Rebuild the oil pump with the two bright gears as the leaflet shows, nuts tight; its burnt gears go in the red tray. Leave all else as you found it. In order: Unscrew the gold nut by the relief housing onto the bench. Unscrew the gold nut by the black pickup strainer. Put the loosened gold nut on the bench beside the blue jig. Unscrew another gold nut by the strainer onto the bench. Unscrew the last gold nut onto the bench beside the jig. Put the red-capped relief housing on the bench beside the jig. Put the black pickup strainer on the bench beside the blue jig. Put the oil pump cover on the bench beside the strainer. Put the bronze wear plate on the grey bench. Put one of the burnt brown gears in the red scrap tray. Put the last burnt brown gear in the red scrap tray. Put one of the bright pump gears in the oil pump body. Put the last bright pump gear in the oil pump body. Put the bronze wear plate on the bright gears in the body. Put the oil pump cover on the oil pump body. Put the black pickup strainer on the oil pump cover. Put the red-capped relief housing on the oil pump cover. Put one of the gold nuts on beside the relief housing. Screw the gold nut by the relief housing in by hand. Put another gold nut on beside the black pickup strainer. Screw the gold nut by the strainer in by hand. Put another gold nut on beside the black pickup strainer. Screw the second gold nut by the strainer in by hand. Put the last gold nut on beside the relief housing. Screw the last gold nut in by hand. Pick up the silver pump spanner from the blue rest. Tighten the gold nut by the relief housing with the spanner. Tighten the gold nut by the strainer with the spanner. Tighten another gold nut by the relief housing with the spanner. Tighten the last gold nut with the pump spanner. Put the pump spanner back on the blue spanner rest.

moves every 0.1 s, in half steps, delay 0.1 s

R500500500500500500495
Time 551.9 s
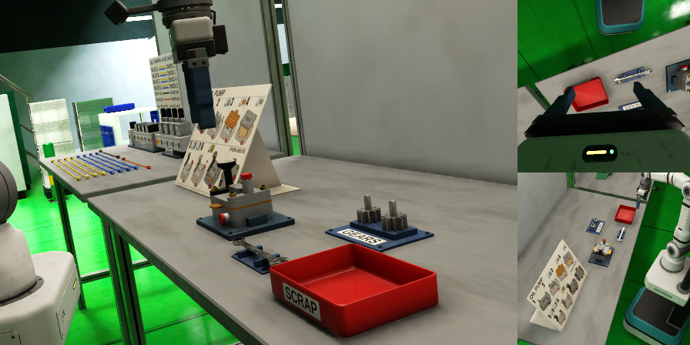C510 R480514446500600501481499598110e395432470

R502504512
R505510532500498500487
R511518559500494500500
R514526583500492500488
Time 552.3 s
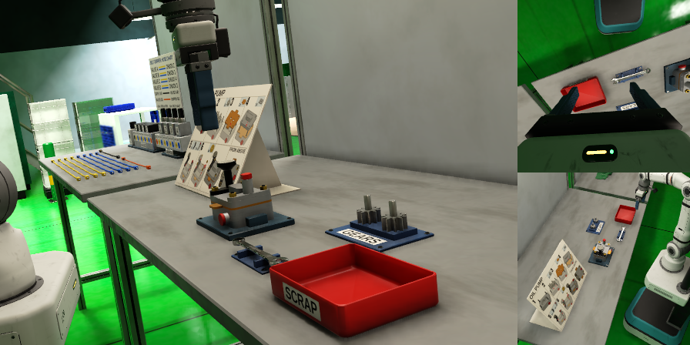C510 R481517453500600501479499598094e395432471

R516530597500492500500
R518530601502492499488
R519530601502492499500
R519530601502492499487
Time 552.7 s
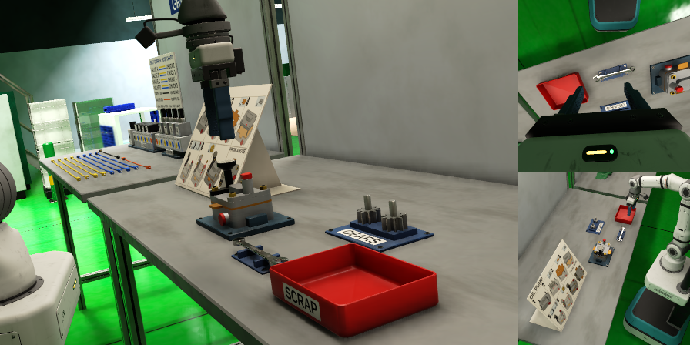C510 R485523474500600500473500596073e399433474

R518532601502490499500
R518532601502490499487
R518530601502492499500
R519530601502492499488
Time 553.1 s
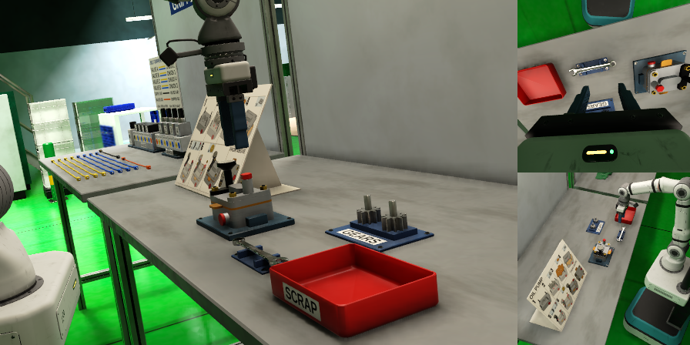C510 R488530495499600500467499594051e406434478

R518532601502492499500
R518532601502492499488
R518532601500492500500
R519532601502490499490
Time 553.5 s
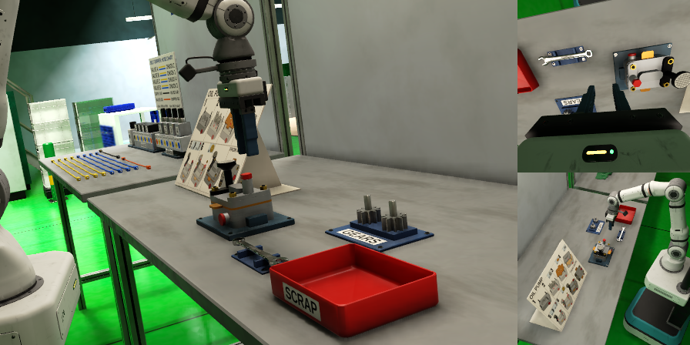C510 R492536516499600500462500592030e415437486

R518536595502490499500
R515540587502492499500
R511542566
R506540536502498499500
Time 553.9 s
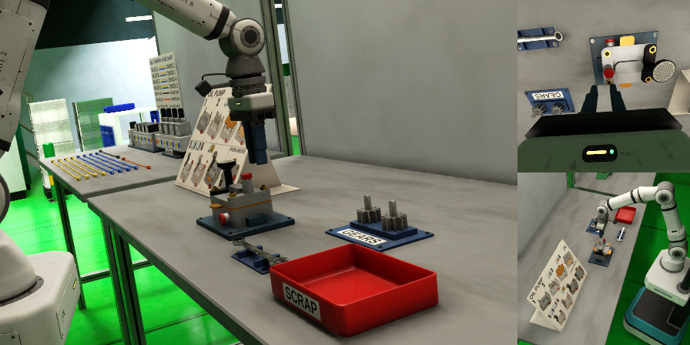C510 R495545534499600500456500590022e424442495

R501530510
R501514502
R500504500
hold
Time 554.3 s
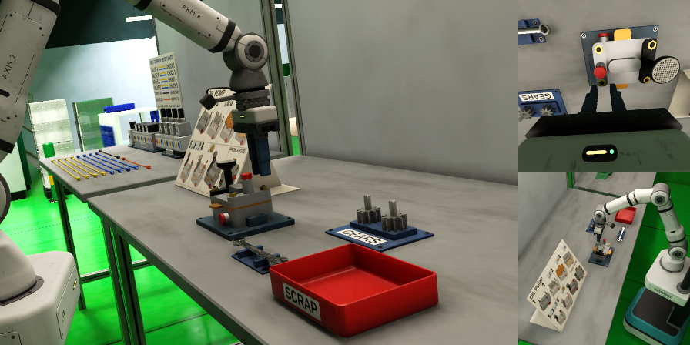C510 R495549536499600501456499590022e426444497

hold
R502500499
R508508500
R515518502500500500494
R520526503
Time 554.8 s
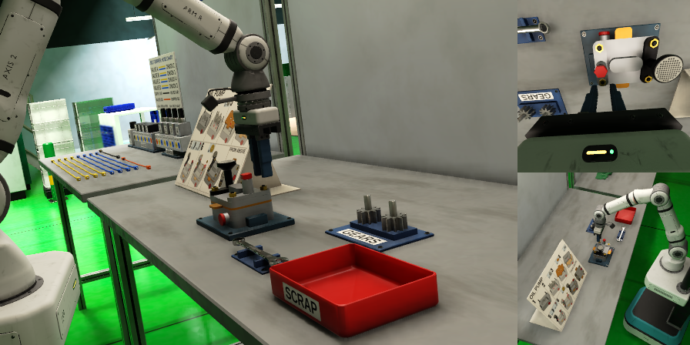C510 R497551536500600501456499590022e428445498

R521530500
R515522500500502500500
R501512498
R470502484
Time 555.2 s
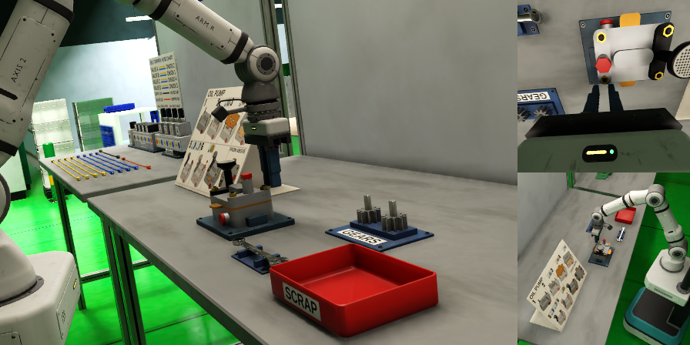C510 R500556536499600501457499590016e431447499

R448498472
R450498473
R480498481
hold
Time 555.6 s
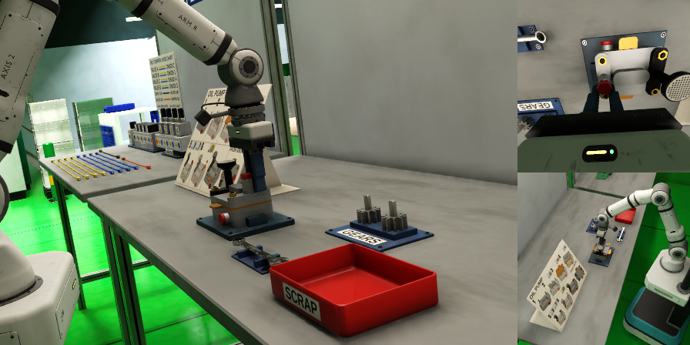C510 R492556533500600502457499590017e426444496

hold
R496500501
R497498511
R522500525
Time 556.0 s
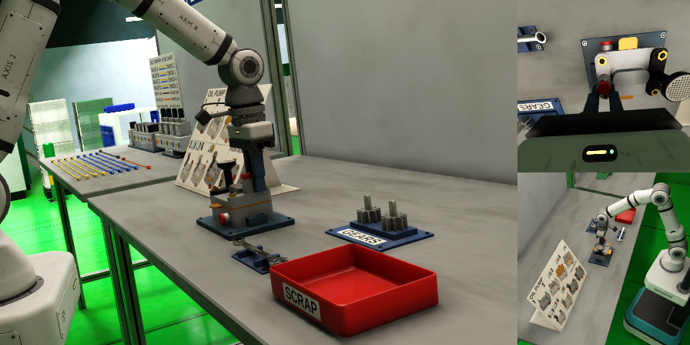C510 R492555534499600501457499590016e426444497

R549500531
R547502519
R518500499
R476496474
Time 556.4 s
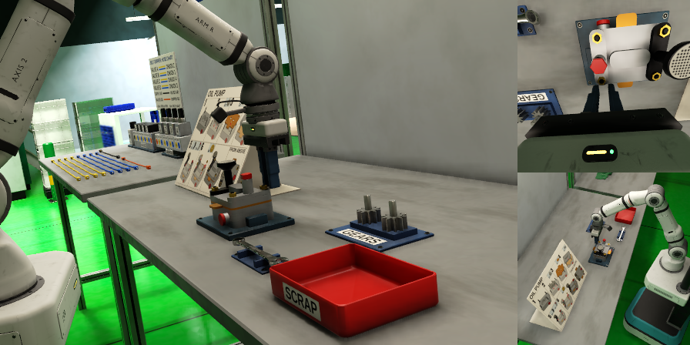C510 R499556537499600501457499590016e431447499

R449498469
R453498481
R482498501
R524500524
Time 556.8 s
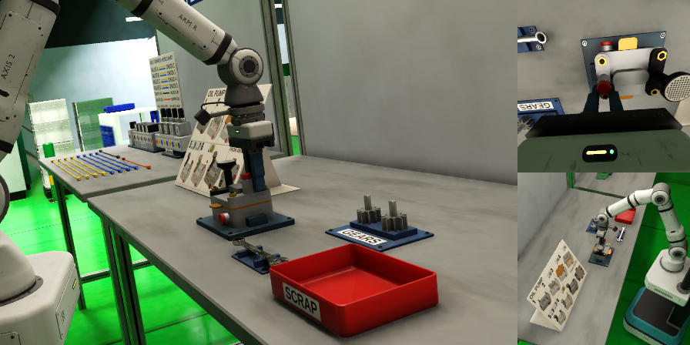C510 R492555534500600501457499590016e426444497

R549502531
R546502520
R518500499
R478498475
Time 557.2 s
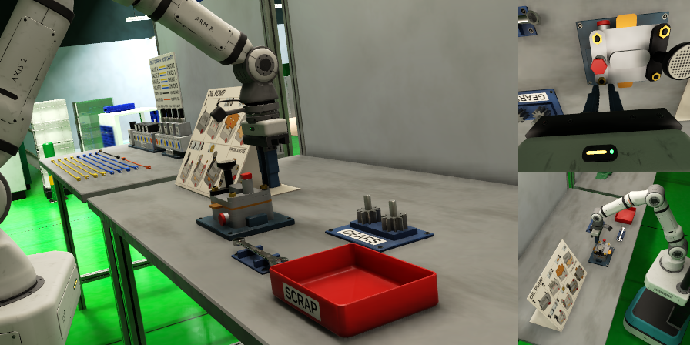C510 R499556537499600500457499590016e431447499

R451498469
R453500481
R482498501
R524500524
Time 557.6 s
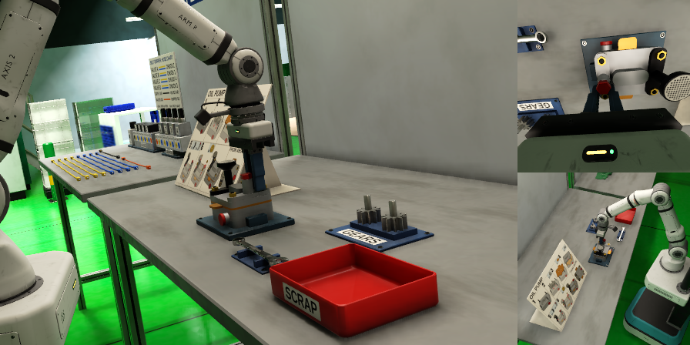C510 R492555534500600501457499590016e426444497

R549502531
R546500520
R518500499
R478498475
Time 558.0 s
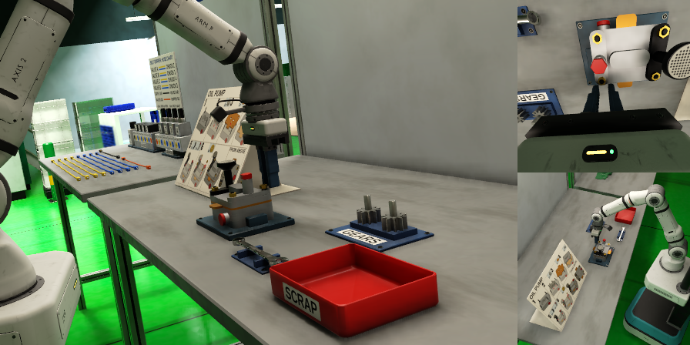C510 R499555537499600501457499590016e431447499

R451498469
R453498481
R481496499
R522500525
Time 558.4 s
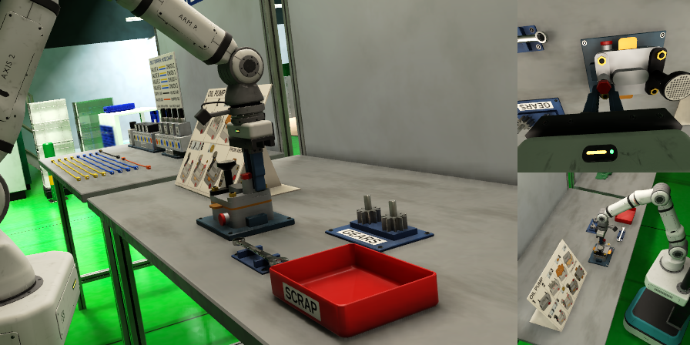C510 R492555534500600501457499590016e426444497

R549504531
R545502518
R518500499
R478498475
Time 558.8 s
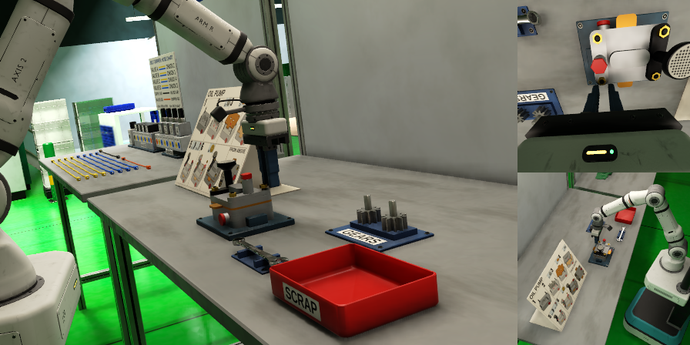C510 R499555537499600500457499590016e431447499

R451498469
R453500481
R480498502
R523500522
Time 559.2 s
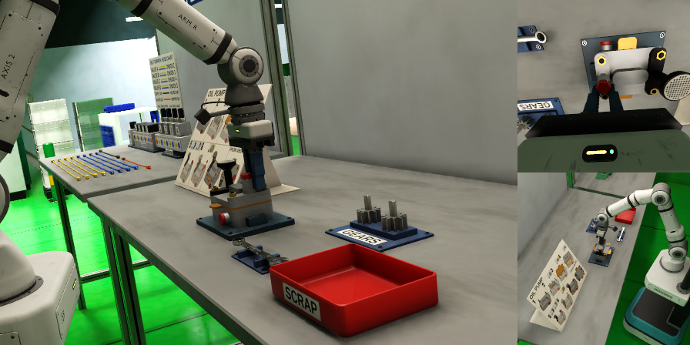C510 R492555534500600501457499590016e426444497

R549502531
R546502520
R518500499
R478498475
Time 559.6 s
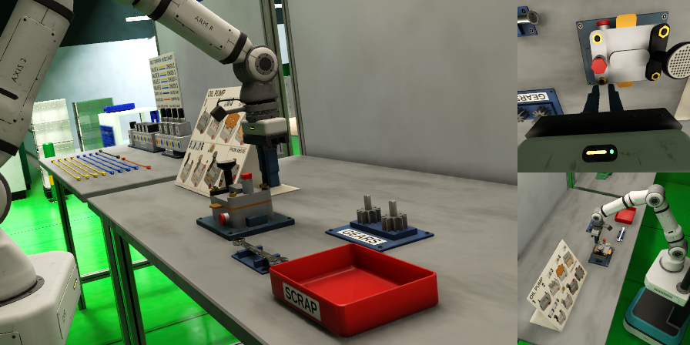C510 R499555537499600500457499590016e431447499

R451498469
R453500481
R482498501
R523498522
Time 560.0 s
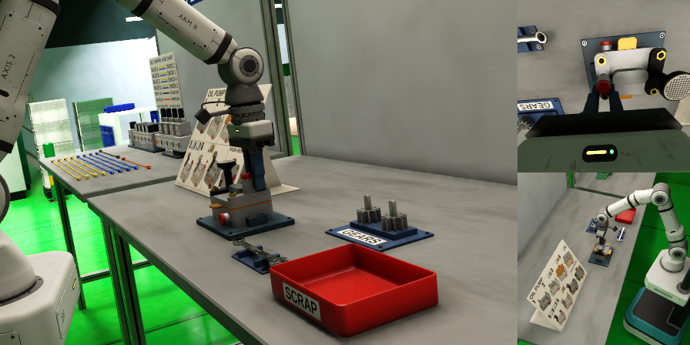C510 R492555534500600501457499590016e426444497

R551502531
R548502513
R524502491
R492498479
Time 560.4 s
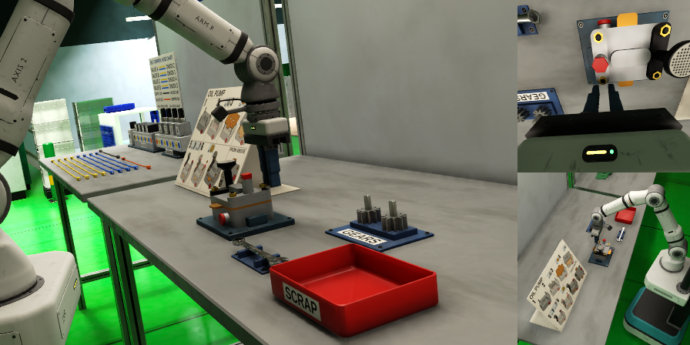C510 R500555536499600501457499590016e431447499

R469498488
R468500503
R475500505
R509500516
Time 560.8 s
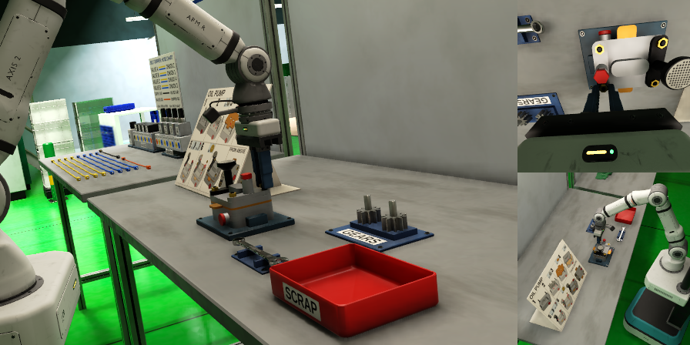C510 R495555535500600501457499590017e428445498

R527502521
R526502505
R516500483
R491498478
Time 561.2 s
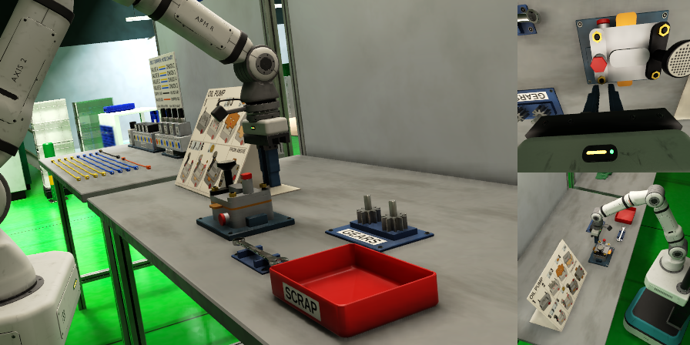C510 R500555536499600501457499590016e431447499

R469500488
R467500501
R478498504
R510500518
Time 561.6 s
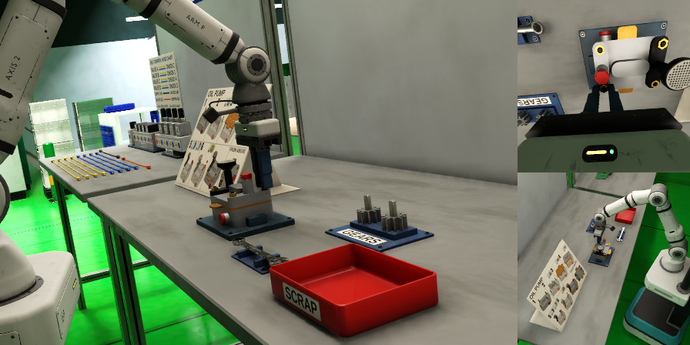C510 R495555535500600501457499590016e428445498

R527502521
R529500506
R516500485
R491498478
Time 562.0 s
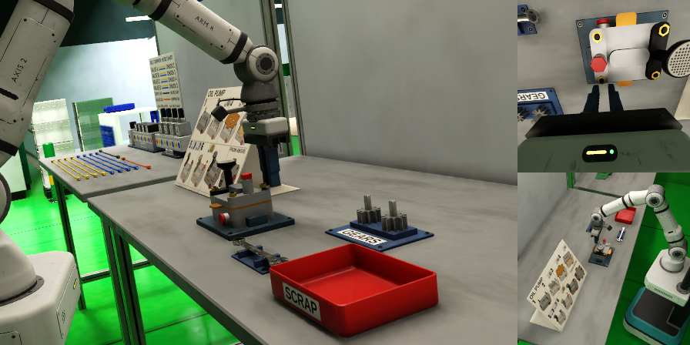C510 R500555536499600501457499590016e431447499

R469500486
R466500498
R480496496498498501483
R496498499
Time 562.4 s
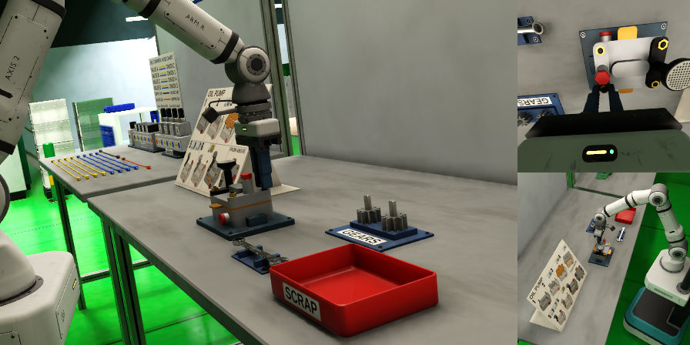C510 R495555535500600501457499590016e428445498

hold
hold
R500500500500498500500
R500498500500486500500
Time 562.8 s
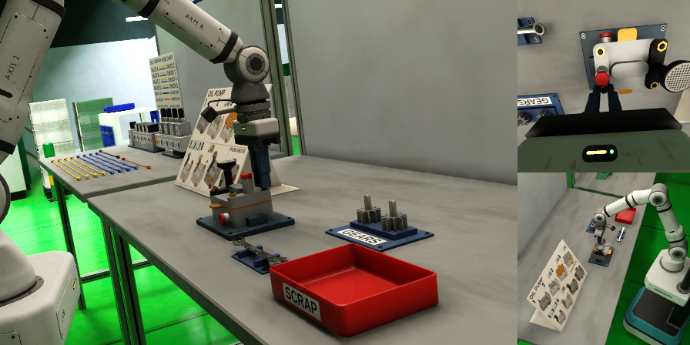C510 R495555535500600501456499590013e428445498

R500496500500470500500
R500494500500464500500
R500494500500466500500
R500496500500478500500
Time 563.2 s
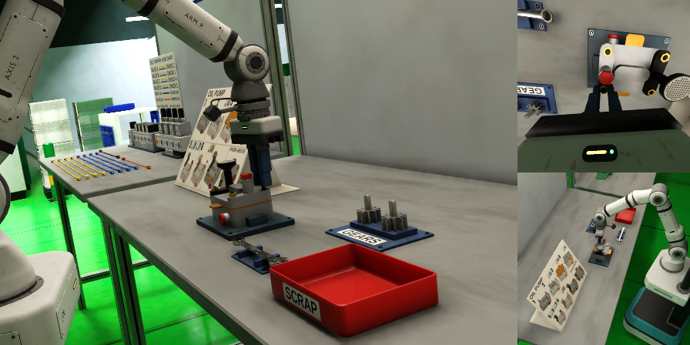C510 R495554535499600501436499577013e427445497

hold
hold
R512490507500506500500
R527482513500514500500
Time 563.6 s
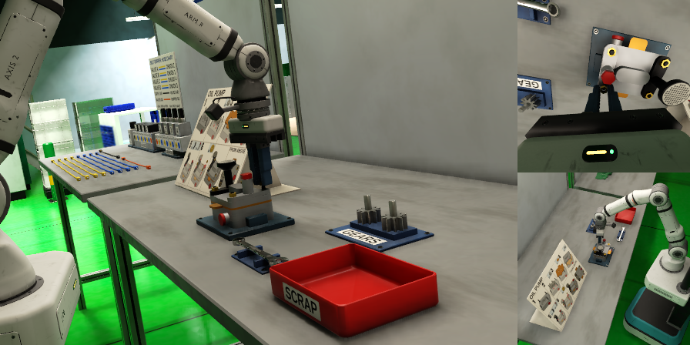C510 R496553535500600501435499576013e428445498

R541492519500524500500
R551510523500528500500
R548532521500526500500
R539548518500520500500
